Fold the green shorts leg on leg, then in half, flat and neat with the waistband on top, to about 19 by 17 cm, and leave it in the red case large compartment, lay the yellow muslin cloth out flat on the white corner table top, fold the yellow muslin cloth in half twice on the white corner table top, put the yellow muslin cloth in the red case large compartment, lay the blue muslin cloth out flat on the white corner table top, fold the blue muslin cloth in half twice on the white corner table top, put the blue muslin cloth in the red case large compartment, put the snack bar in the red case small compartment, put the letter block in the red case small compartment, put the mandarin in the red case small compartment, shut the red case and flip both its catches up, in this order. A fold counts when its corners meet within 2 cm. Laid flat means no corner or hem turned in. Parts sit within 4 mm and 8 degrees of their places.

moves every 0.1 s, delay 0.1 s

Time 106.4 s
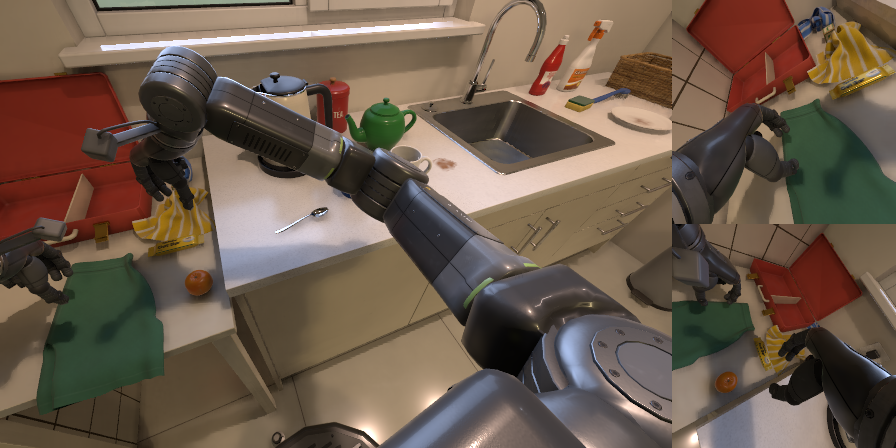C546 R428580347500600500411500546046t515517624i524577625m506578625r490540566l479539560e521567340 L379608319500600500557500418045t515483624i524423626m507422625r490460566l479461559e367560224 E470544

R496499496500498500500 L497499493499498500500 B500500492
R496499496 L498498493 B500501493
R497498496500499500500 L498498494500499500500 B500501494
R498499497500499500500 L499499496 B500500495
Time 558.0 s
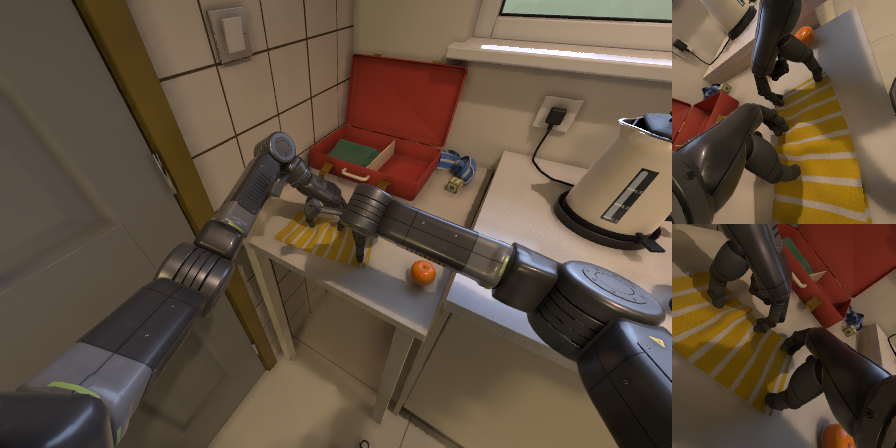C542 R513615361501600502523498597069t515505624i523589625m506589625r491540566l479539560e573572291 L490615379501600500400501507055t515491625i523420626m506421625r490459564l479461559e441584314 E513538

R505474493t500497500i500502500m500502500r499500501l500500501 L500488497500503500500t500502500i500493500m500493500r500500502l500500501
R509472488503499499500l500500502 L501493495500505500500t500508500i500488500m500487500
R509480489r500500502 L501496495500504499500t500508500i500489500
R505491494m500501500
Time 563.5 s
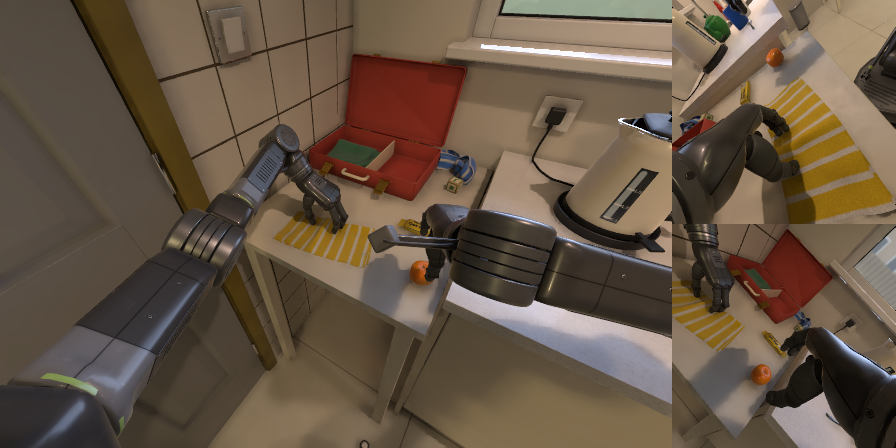C542 R536584326504597524517476596070t515505625i523589626m506589625r490540566l479539560e605563275 L488615378502600499409503541050t515486624i523421626m507421625r490460566l479461560e448572318 E513538

Lt500506500i500497500m500498500
hold
Lm500498500
Lt501504500i500499500m500498500
Lt501505500i500498500m500497500
Lm500498500
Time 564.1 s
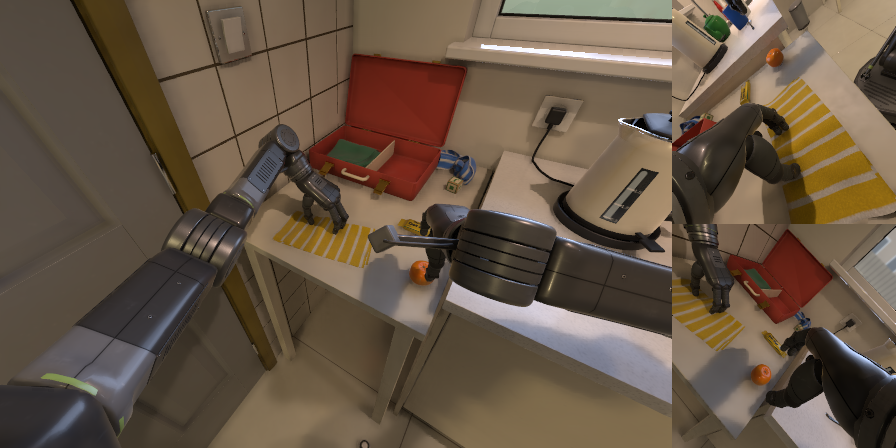C542 R536584326504597524517476596070t515505625i523589626m506589625r490540566l479539560e605563275 L488616378502600499409503541060t515492624i524417626m507417625r490460566l479461560e448572318 E513538

Lt501506500i500496500m500496500
Lm500497500
Lt500504500
Lt500504500i500498500m500498500
Lt500504500i500498500m500498500
Lt500504500i500497500m500497500
Lt500504500i500497500m500497500
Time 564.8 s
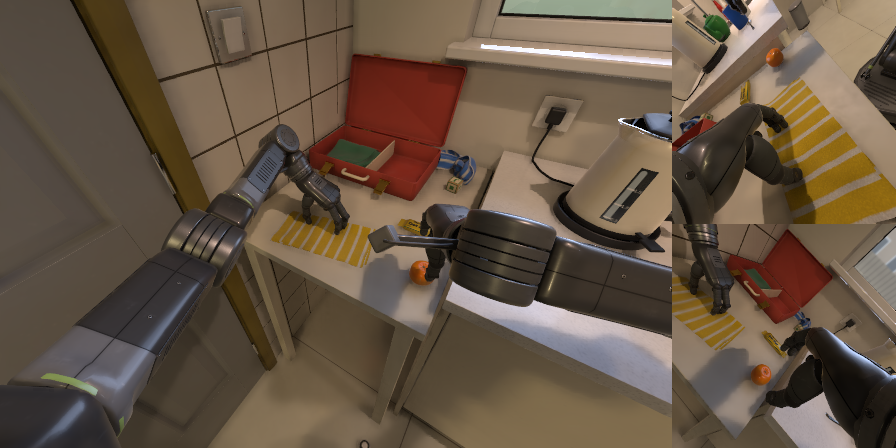C542 R536584326504597524517476596070t515505625i523589626m506589625r490540566l479539560e605563275 L488616378502600499409503541072t515499624i524411626m507411625r490460566l479461560e448572318 E513538

Lt500504500i500497500m500497500
Lt500504500i500496500m500496500
Lt500504500
L500500499t500505499i500496500m500496500
hold
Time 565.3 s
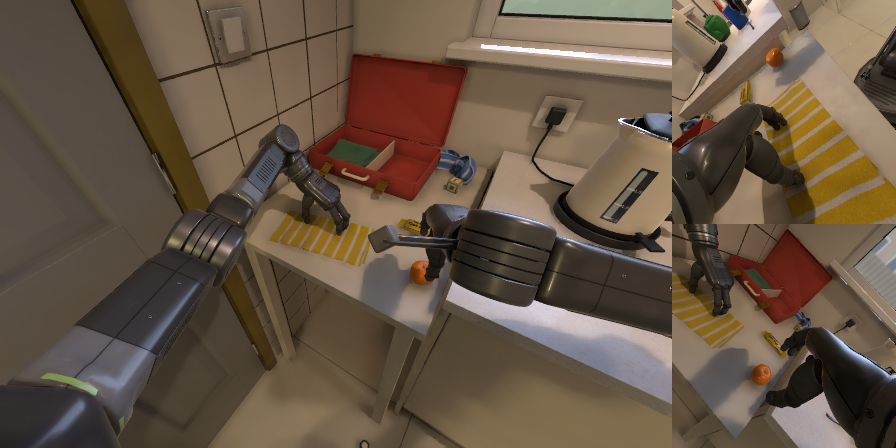C542 R536584326504597524517476596070t515505625i523589626m506589625r490540566l479539560e605563275 L488616378502600499409503541082t515503624i524406626m507406625r490460566l479461560e448572318 E513538

hold
Lt500501500
hold
Lt500499501
hold
Lt500498500
Lt500498500
Lt500498500
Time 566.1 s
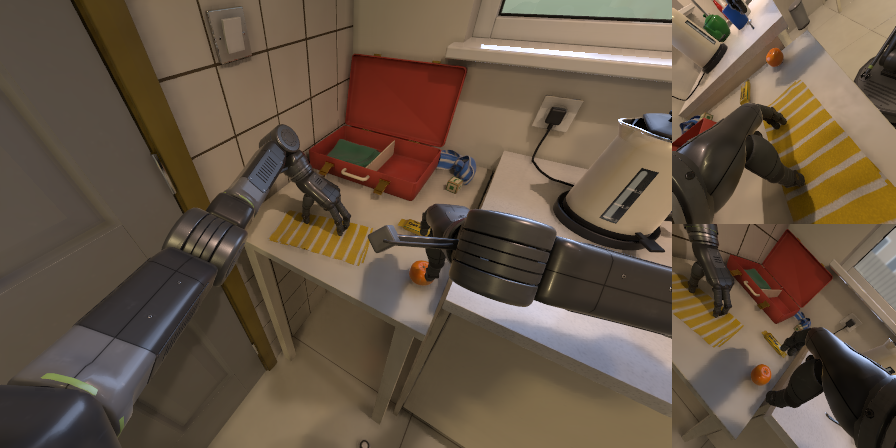C542 R536584326504597524517476596070t515505625i523589626m506589625r490540566l479539560e605563275 L488616378502600499409502541084t515504624i524405626m507405625r490460566l479461560e448571319 E513538

Lt500497500
hold
Lt500497500
Lt500497501
Lt500497501
hold
Lt500496501
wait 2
L500497498t500498500i500499500m500499500
L500496498t500498500
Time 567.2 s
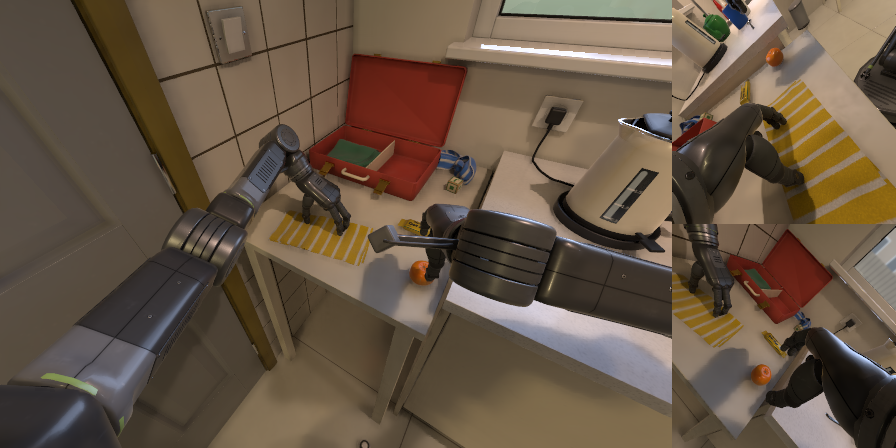C542 R536584326504597524517476596070t515505625i523589626m506589625r490540566l479539560e605563275 L488616378502600499409502541082t515502625i524405626m507405625r490460566l479461560e448571319 E513538

L499494498
L499492497t500498500i500502500m499503500
L498492496t500494500i500508500m499509500
L498495495500499499500t500490500i500511500m500512500
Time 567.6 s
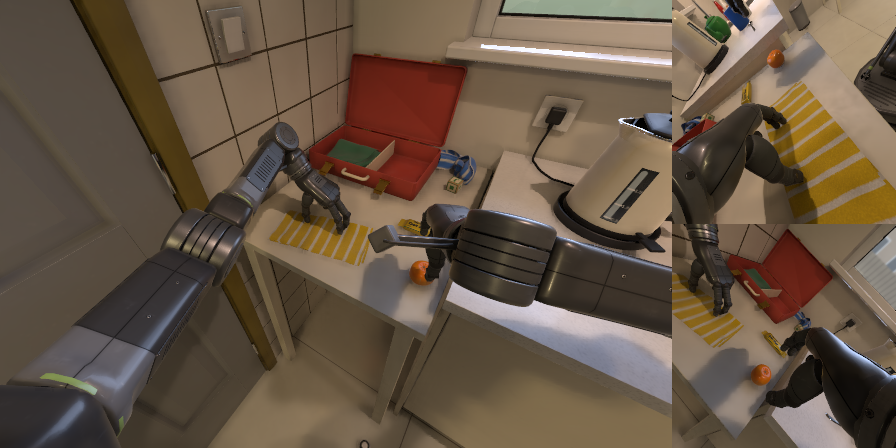C542 R536584326504597523517476596070t515505625i523589626m506589625r490540566l479539560e605563275 L488613378503600499409503541078t515499625i524405626m506406625r490460566l479461560e447572318 E513538

L497497494500498499500t500490500i500510500m500512500
L496498492500498499500t500491500i500511500m500512500
L496498491500498500500t500491500i500511500m500510500
L496498491500498500500t500491500i500504500m500505500
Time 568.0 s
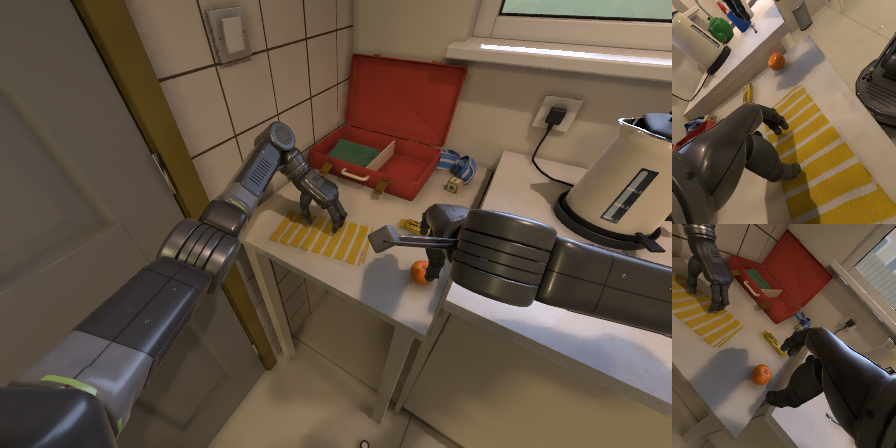C542 R536584326504597524517476596070t515505625i523589626m506589625r490540566l479539560e605563275 L487613375504600499408504539051t515487625i524420626m506422625r490460566l479461560e443578316 E513538

L497499491499498500500t500498500i500505500m500503500
L497501492499498500500t500497500
L498502494500498499500t500497499i500504499m500503499
L498502496t500498500i500501500m500501500
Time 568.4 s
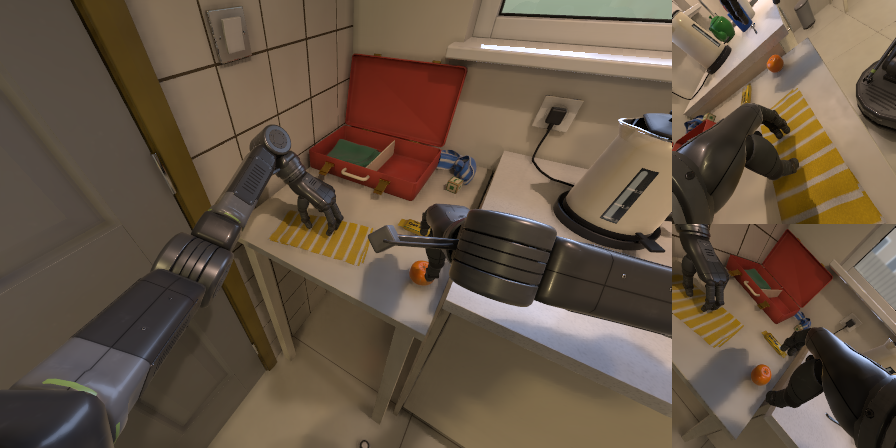C542 R536584326504597524517476596070t515505625i523589626m506589625r490540566l479539560e605563275 L485613373503600498407504536039t515481625i524427626m506426625r490460566l479461560e440582315 E513538

L499501497
hold
hold
hold
